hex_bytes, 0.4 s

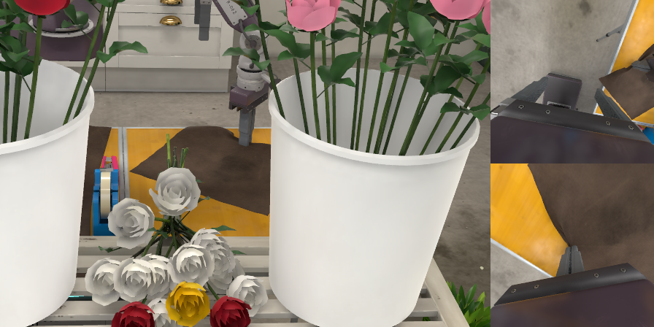R 68 868 1673, 0 100 0, -49 0 -87, 2. L -61 675 1914, 0 100 0, 15 0 -99, 110. Camera 1581, 4 49 87, 100 -8 0

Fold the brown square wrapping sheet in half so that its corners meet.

80075C7827FD7FD818F87800800800800800800000
